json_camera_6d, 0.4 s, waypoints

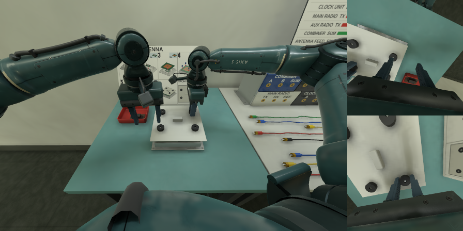R 79 -20 495, 0 74 67, 0 -67 74, 26. L -85 13 379, 0 74 67, -99 9 -10, 60. Base. Head -16 42. Camera 1193, 0 -74 -67
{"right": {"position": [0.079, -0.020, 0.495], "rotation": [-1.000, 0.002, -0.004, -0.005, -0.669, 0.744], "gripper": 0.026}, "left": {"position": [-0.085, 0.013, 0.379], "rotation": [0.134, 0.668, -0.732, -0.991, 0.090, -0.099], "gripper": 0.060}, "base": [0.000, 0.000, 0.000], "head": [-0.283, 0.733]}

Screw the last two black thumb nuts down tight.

{"right": {"position": [0.079, -0.020, 0.495], "rotation": [-1.000, -0.004, 0.003, 0.005, -0.669, 0.744], "gripper": 0.019}, "left": {"position": [-0.163, 0.036, 0.350], "rotation": [0.531, 0.566, -0.630, -0.847, 0.356, -0.395], "gripper": 0.060}, "base": [0.000, 0.000, 0.000], "head": [-0.280, 0.733]}
